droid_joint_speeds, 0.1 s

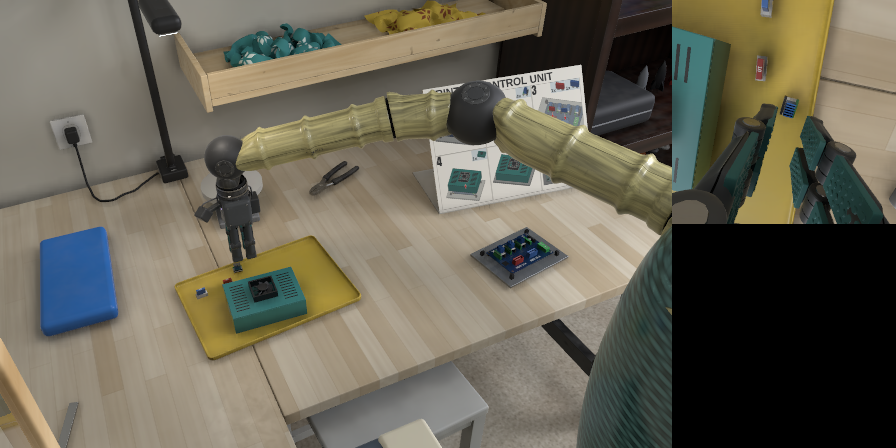R joints 98 2 68 53 110 78 -17, 936 113 71, 0 0 -100, 89 -45 0, 24. Torso joints 548. Camera 22 687 958, 57 -54 -62, -70 -71 -4

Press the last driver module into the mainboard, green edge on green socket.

[-0.05, 0.01, -0.03, 0.04, -0.03, -0.07, 0.03, 0.78, 0.001]
